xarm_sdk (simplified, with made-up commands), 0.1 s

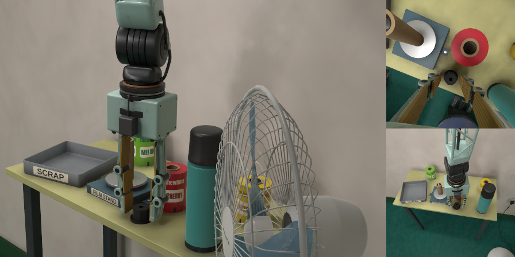R 712 371 35, 0 0 -100, 25 -97 0, 58. Camera -95 -478 590, 71 63 -31, 67 -74 3
arm.set_servo_cartesian([711.9, 370.9, 35.1, -179.8, 0.2, 14.7])
arm.set_gripper_position(282)

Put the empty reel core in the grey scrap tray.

arm.set_servo_cartesian([712.0, 370.9, 37.2, -179.8, 0.2, 14.7])
